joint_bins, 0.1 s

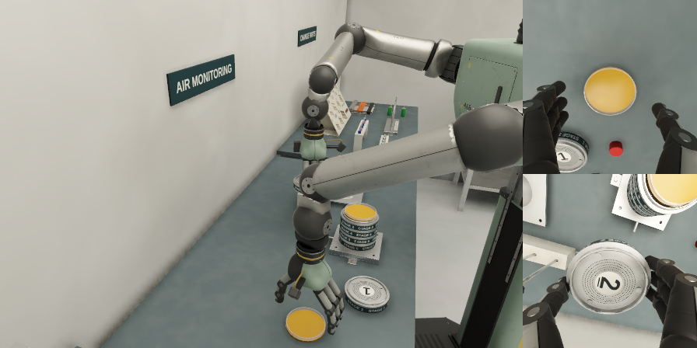R joints 105 23 -114 96 -71 12 74, 542 -110 172, 0 0 -100, 2 100 0, 102, tips 0 -62 145, 23 53 147, 0 58 147, -23 53 147. L joints 94 34 -123 75 -60 11 -80, 606 292 57, 0 0 -100, 84 -54 0, 117, tips 0 69 145, 23 -67 147, 0 -67 147, -23 -67 147. Torso joints 779. Base. Camera 721 896 681, -2 -90 -43, -100 3 -1

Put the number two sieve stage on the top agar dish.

129 124 131 139 128 126 143 177 128 128 128 128 128 128 128 128 128 128 128 128 128 128 128 128 128 128 128 239 128 128 128 128 128 128 128 128 128 128 128 128 127 128 128 128
